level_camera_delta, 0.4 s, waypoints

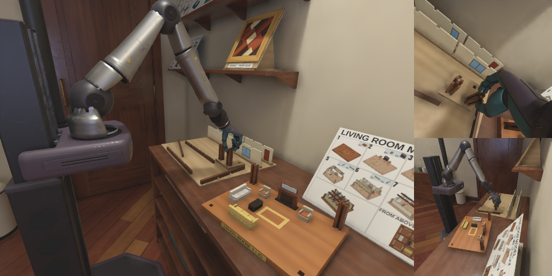R 118 351 886, 0 100 1, 88 0 48, 25, tips 15 26 124, 23 66 126, 7 68 125, -10 41 66, -21 39 60. Base. Camera 460, 1 32 95, 100 -2 0

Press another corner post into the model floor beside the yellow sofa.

R500510500500500500478t500505500i500491499m500493500r500500500l500500500 B500500500
